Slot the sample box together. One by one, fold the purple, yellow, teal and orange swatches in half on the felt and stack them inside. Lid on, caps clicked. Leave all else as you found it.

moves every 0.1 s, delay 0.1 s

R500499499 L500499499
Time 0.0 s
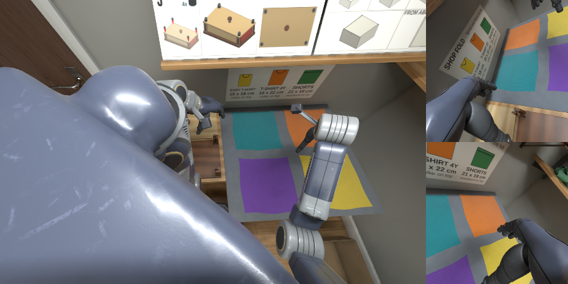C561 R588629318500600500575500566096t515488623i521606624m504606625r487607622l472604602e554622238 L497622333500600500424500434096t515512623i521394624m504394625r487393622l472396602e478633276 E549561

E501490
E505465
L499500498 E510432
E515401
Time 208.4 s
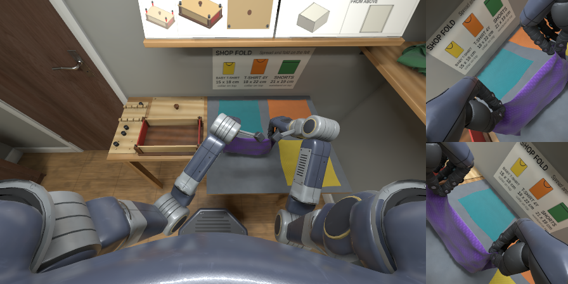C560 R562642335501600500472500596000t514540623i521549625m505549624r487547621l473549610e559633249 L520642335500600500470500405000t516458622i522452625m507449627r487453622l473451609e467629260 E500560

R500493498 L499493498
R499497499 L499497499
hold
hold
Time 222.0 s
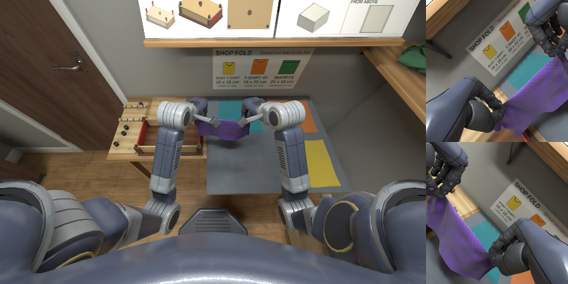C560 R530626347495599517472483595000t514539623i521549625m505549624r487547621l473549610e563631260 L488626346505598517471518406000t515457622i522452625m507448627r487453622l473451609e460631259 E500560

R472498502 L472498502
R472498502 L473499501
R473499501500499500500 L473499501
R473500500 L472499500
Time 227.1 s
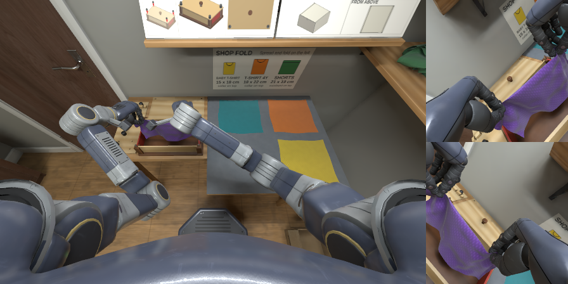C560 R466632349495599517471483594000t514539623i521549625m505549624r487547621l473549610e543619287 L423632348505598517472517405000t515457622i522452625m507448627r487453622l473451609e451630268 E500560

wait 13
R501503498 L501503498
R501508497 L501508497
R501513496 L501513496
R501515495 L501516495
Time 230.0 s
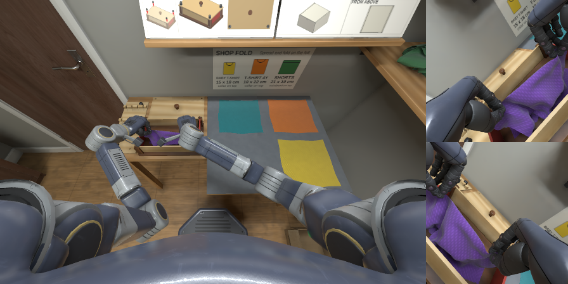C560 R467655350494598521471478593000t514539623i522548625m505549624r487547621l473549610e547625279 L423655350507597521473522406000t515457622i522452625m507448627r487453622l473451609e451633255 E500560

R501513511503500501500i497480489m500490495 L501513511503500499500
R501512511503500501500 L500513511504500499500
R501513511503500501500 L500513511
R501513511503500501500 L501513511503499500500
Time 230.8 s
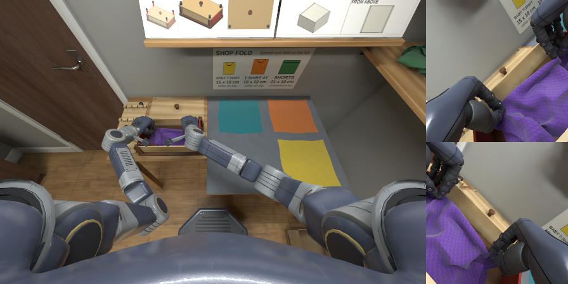C560 R467667361491595529472470591000t514540623i521549625m505549625r487547621l473549610e546624280 L424667361509595529474531409000t515457622i522452625m507448627r487453622l473451609e451632259 E500560

R502510509503500500500 L501509509503500499500
R501507506 L501507506
hold
R501500499501500501500
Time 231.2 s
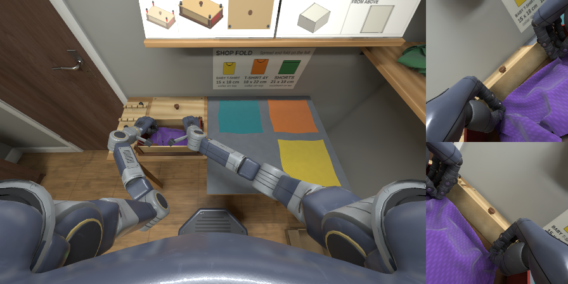C560 R467672366491594532472467590000t514540623i521549625m505549625r487547621l473549610e545623281 L424672365510594532474534410000t515457622i522452625m507448627r487453622l473451609e451632262 E500560

hold
hold
hold
hold
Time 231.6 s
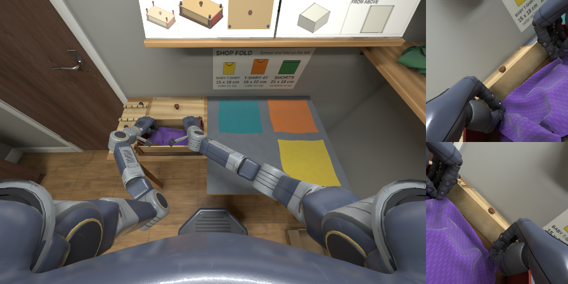C560 R467673366490594533472466590000t514540623i521549625m505549625r487547621l473549610e545623281 L424672365510594533474534410000t515457622i522452625m507448627r487453622l473451609e451632262 E500560

hold
Rt505531484i497480490m500491495 Lt504472486i497519491
R500500498t504522490i498488494m500496497r500503501l499503500 L501500498t503481492i498511495m498509495r500497500l499497501
Rt502504499i500506501m499507500r500511501l499510500 L501500497t501499500i500494501m498498498r500490500l499492501
R501500497t501498501i500510501m500508501r500508500l499511501 L501500497t501504502i500492501m497496499r500492500l500493500
R501500497t502489502i502512500m500514501r501510500l500513500 L500500497t501514502i500486501m498487499r501491500l500488500
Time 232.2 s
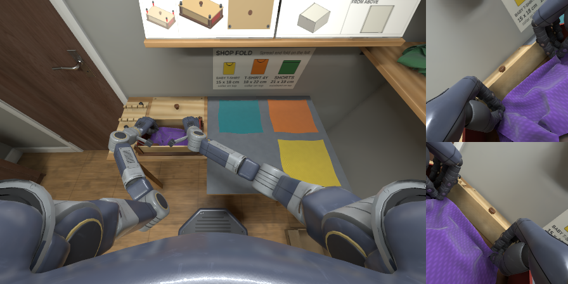C560 R467673366490594533472466590000t514540623i520553626m504552624r487553622l472555610e545623281 L424672365510594533474534410000t514457622i521449626m505446626r487447622l472446610e451632261 E500560

R501500497t501492502i501507499m500508501r500504500l501504499 L500500497t501510503i500492500m498494499r501496500l500495500
R501500497t500489500i500509499m500510500r500509500l500508499 L501500497t500512500i500489499m500490499r501492500l500492500
R501499497t500497500i500503500m500502500r500505500l500503500 L501500497t500502500i500498500m500499500r500495500
R501499497t500493500i500507500m500506500r500509500l500508500 Lt500507499i500493500m501494500r500491500l500492500
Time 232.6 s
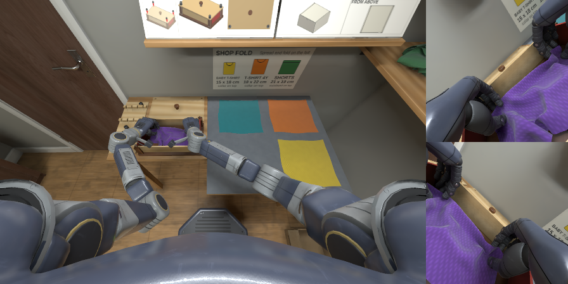C560 R467673365490594533472466590019t515530624i521564625m504564625r487562622l472565609e545624280 L424673364510594533474534410018t515470625i521437625m504436625r488439622l472437609e451632261 E500560

R500500497t500496500i500503500m500503500r500505500l500504500 L501499497t500503500i500497500m500498500r499495500
Rt500494500i500506500m500506500r500507500l500507500 L501499497t500507500i500493500m500493500r500492500l500492500
R501500497t500497500i500503500m500503500r500503500l500503500 L501500497t500503500i500497500m500497500r500497500l500496500
R501500497t500496500i500504500m500504500r500504500l500504500 Lt500505500i500495500m500495500r500495500l500495500
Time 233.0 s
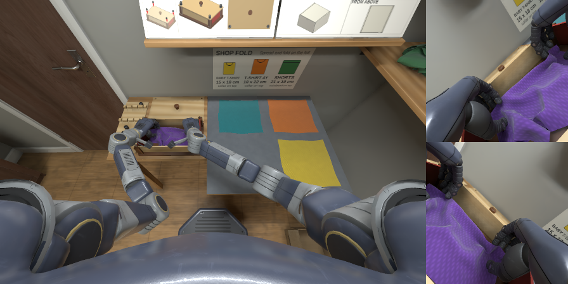C560 R467673364490594533472466590030t515525624i521569625m504569625r488570622l472572609e545624280 L424673363510594533474534410028t515475624i521432625m504431625r488431622l472429609e451632260 E500560

R501499497t500496500i500503500m500503500r500503500l500503500 L500499497
R501495496498500499500t500495500i500504500m500504500r500504500l500504500 L500495496499500501500t500505500i500495500m500495500r500495500l500495500
R501492495497500499500m500503500r500503500l500503500 L501491495497500501500m500497500
R500489495497500499500t500496500i500504500m500504500r500504500l500504500 L502490494497500501500t500505500i500495500m500495500r500495500l500495500
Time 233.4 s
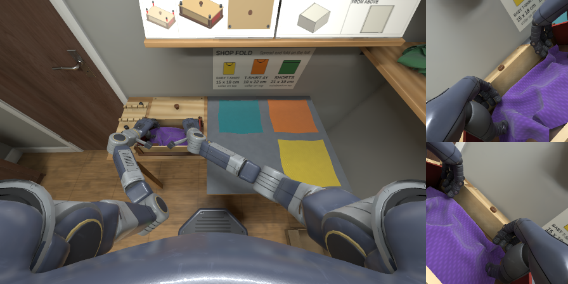C560 R467672363491595531472468590038t515520624i521573625m504573625r487574622l472576609e546624279 L423672362509594531474533409038t515479624i521427625m504426625r488426622l472424609e451632259 E500560

R500490494496500499500t500497500m500504500r500504500l500504500 L501490494497500501500m500497500r500497500
R500489494496500499500t500495500i500505500m500505500r500505500l501505500 L501489494496500501500t500505500i500495500m500495500r500496500l500496500
R501490494497500499500m500503500e502497506 L500489494496500501500m500497500
R501490495497500499500t500495500i500505500m500504500r500504500l500504500e502497506 L500490494497500501500t500505500i500496500m500496500r500495500l500495500
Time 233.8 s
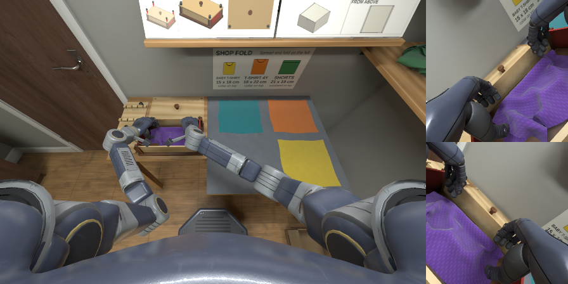C560 R467668360492596526471473592048t515516624i521578625m504579625r487579622l472581610e546624280 L424668359508596526473527408048t515484624i521422625m504422625r488422622l472419609e451632259 E500560

R501489495496500499500 L501490495497500501500m500497500l500497500
R500489494496500499500t500495500i500505500m500505500r500505500l500504500 L502489494496500501500t500505500i500495500m500495500r500495500l501496500
R500490494497500499500i500503500 L501490494496500501500l500497500
R500494496 L500493496l500498500e503498505
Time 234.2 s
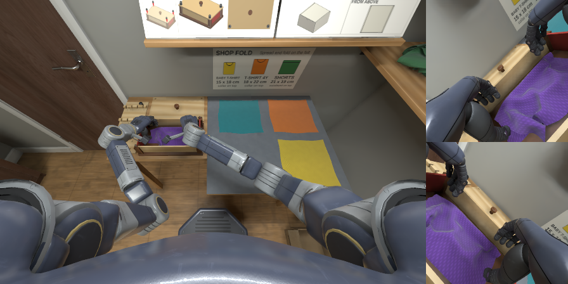C560 R467664358494598521471478593057t514511624i521583625m504583625r487583622l472586610e546623282 L424663357507598521473522406057t515489624i521417626m504417625r488417622l472415609e451632259 E500560

hold
L501499500
hold
hold
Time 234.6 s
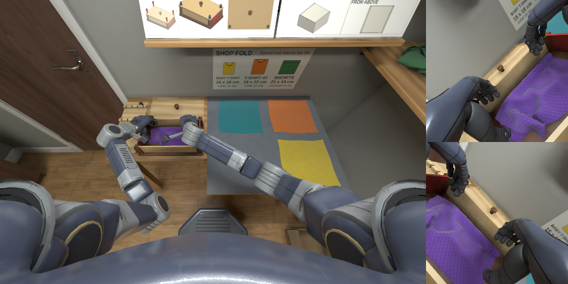C560 R467663357494598520471479593060t514509624i521584625m504584625r487585622l473587609e546623282 L423663357506598520473521406060t515491624i521415625m504415625r488415622l472413609e452632260 E500560

hold
R502491497499500500500 L503500498501501500500
R503483496497500499500 L507502497501503500500
R506474494496501499500 L510503497501504500500
R508469493496502499500 L513504496501505500500
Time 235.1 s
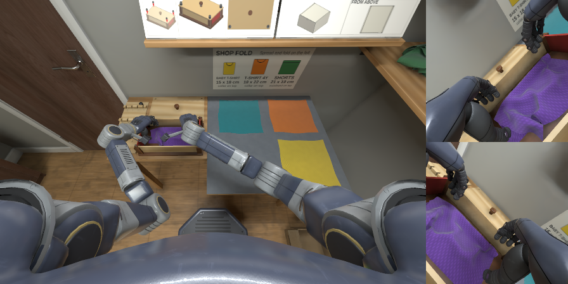C560 R467660357495598518471481594060t514509624i521584625m504584625r487585622l473587609e546622283 L425663356507598520471522407060t515491624i521415625m504415625r488415622l472413609e452632259 E500560

R514471491496501499500 L514505495501506500500
R520477489495500499500 L514505496501506500500
R526484486495500499500 L514505496501506500500
R531488485496501498500 L513506496501505500500
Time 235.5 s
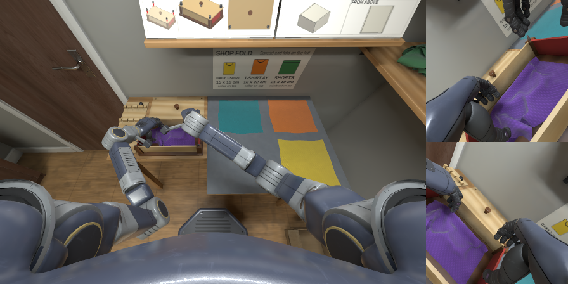C560 R473648353496599512472488595060t514509624i521584625m504584625r487585622l473587609e548622283 L430666355509597521463523410060t515491624i521415625m504415625r488415622l472413609e452633256 E500560

R533491484495500498500 L510508496501504500500
R533491484495500499500 L508509497501503500500
R533492485496500499500e514506487 L504511498
R532492485496500498500 L502513499
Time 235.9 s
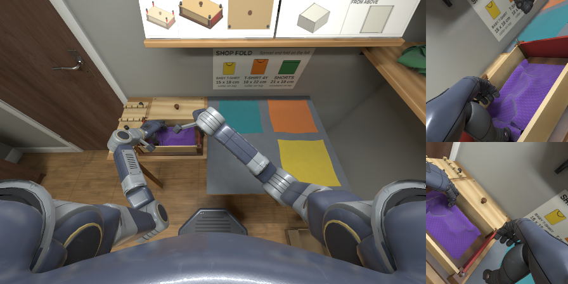C560 R486644346498600505472494596060t514509624i521584625m504584625r487585622l473587609e554626277 L435669354510597522458524413060t515491624i521415625m504415625r488415622l472413609e451633254 E500560

R527493487496500498500 L501511499
R519495491497500499500 L500507499
R510497495 L500504499
hold
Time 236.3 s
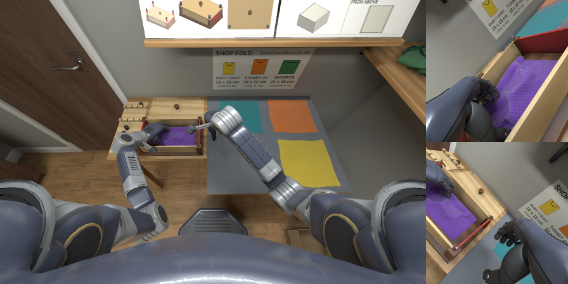C560 R498641341500600500472500596060t514509624i521584625m504584625r487585622l473587609e558628272 L435674354510597522458524413060t515490624i521415625m504415625r488415622l472413609e451633253 E500560

hold
hold
R500500500 Lt501501500
hold
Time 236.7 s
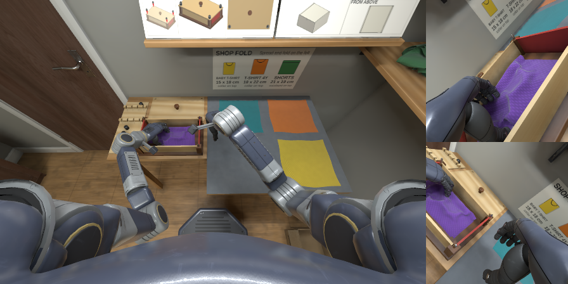C560 R499641341500600500472500596060t514509624i521584625m504584625r487585622l473587609e558628271 L435674354510597522458524413060t515490624i521415625m504415625r488415622l472413609e451633254 E500560

R500500500
hold
R500500499
R500500499
Lt501501501
hold
L498501498500502499500
L497502498500503499500
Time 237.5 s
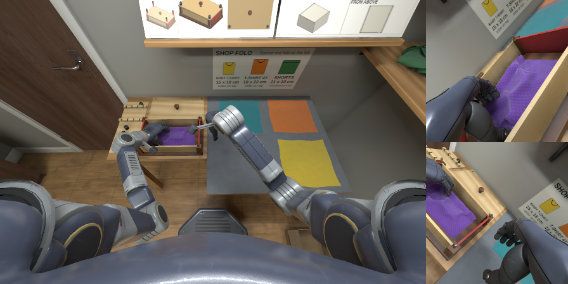C560 R499641341500600500472500596060t514509624i521584625m504584625r487585622l473587609e558628271 L435674354510597522457524413060t515490625i521415625m504415625r488415622l472413609e451633254 E500560

L494502498500505500500
L493502498500506500500
L491502498500506500500t498503499
L491501498501507500500
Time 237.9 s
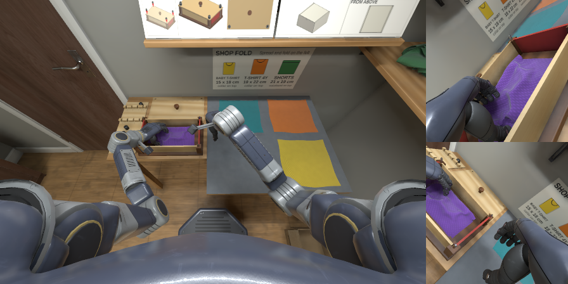C560 R498641341500600500472500596060t514509624i521584625m504584625r487585622l473587609e558628271 L433674354512597521451524416058t517489625i521415625m504415625r488415622l472413609e451633258 E500560

L491501497501507500500t497504499
L492501498500507500500t497504500
L492501498500506500500t498504500
L492501498500506500500t498504500
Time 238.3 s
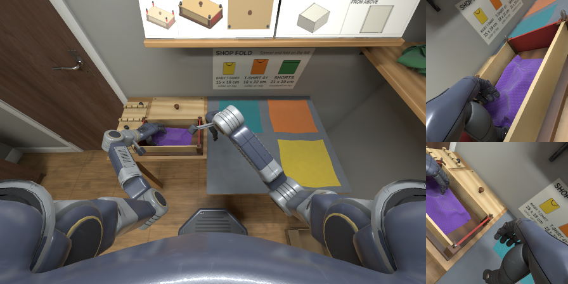C560 R499641341500600500472500596060t514509624i521584625m504584625r487585622l473587609e558628271 L429674353514597520443524422060t515490624i521415625m504415625r488415622l472413609e450631263 E500560

L492501497500507500500
L492501497500507500500
L492501498500507500500t499504500
L492501498500507500500
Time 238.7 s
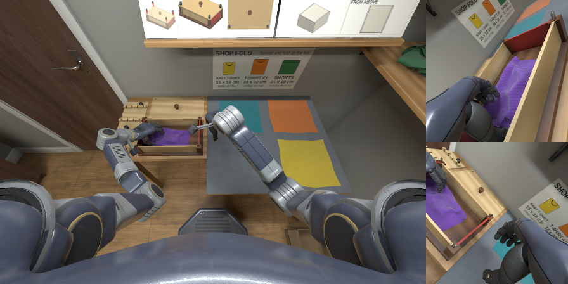C560 R499641341500600500472500596060t514509624i521584625m504584625r487585622l473587609e558628271 L426674352516597518435524428060t515490624i521415625m504415625r488415622l472413609e447630268 E500560

L494500498500505500500
L496500498500504500500
L497500498
hold
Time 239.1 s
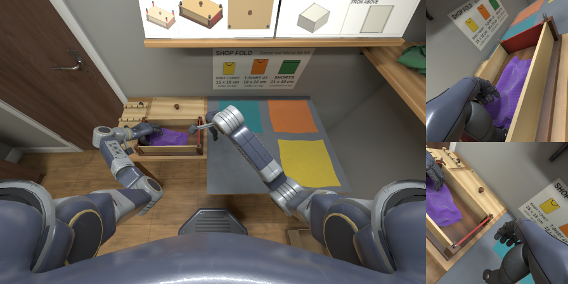C560 R499641341500600500472500596060t514509624i521584625m504584625r487585622l473587609e558628271 L424674352517597517430524432061t514492624i521415625m504415625r488415622l472413609e445628272 E500560

L500497499
L501493499t500502500
L502487500500498500500t500499500
L503483500499495501500t501498500
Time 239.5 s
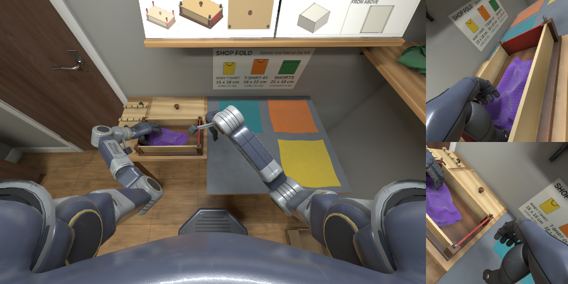C560 R499641341500600500472500596060t514509624i521584625m504584625r487585622l473587609e558628271 L424672352517597517430524432063t514494624i521415625m504415625r488415622l472413609e445628272 E500560

L505482501497494502500t501497500
L506482502497493503500
L506482502497493503500
L505483501497494503500
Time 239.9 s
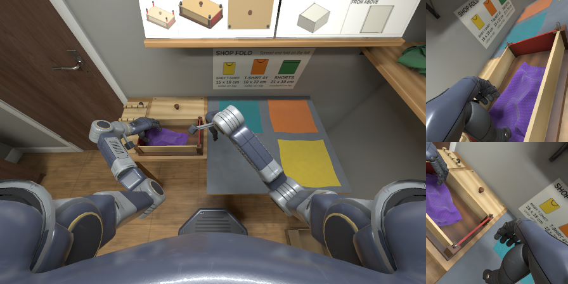C560 R499641341500600500472500596060t514509624i521584625m504584625r487585622l473587609e558628271 L425664353512598515437519425061t515491624i521415625m504415625r488415622l472413609e447629270 E500560

L504486501497495502500
L504489501498496501500
hold
L501498499500499501500
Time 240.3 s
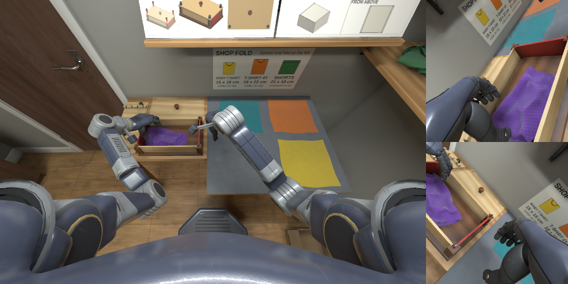C560 R499641341500600500472500596060t514509624i521584625m504584625r487585622l473587609e558628271 L427659354508599512442514420060t515491624i521415625m504415625r488415622l472413609e448629269 E500560

hold
hold
R495500500t501505500i500495500m500496500r500496500l500497500 L500499499
R490501502502500500500t501506500m500495500r500495500l500496500
